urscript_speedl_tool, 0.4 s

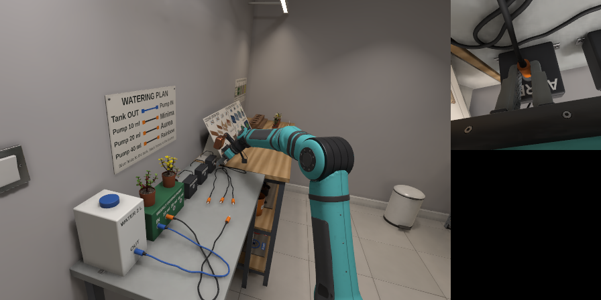R -5 517 1155, -62 76 20, -31 0 -95, 14. Camera 1420, 2 35 94, 100 -6 0

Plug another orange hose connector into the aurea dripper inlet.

speedl(in_tool([-0.019, 0.000, 0.016, 0.00, 0.00, 0.00]), a=5)
rq_move(254)
